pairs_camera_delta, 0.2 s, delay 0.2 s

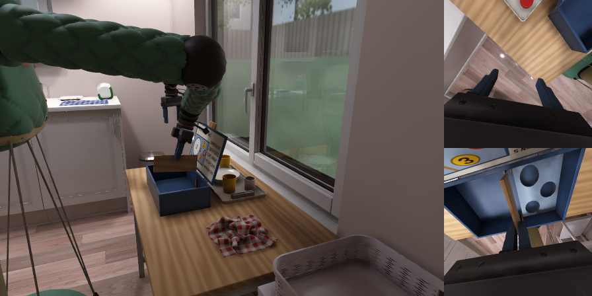R -182 35 1163, -29 94 15, 37 26 -89, 5. L -258 -148 1501, 0 96 27, -61 22 -76, 80. Base. Camera 531, 0 -96 -28

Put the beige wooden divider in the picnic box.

R: position x=-1 y=+11 z=+2 rotation rx=+0.4 ry=-0.6 rz=+0.2 grip=-5 | L: position x=+0 y=+0 z=+0 | base forward=+0 left=+0 turn_left=+0.0
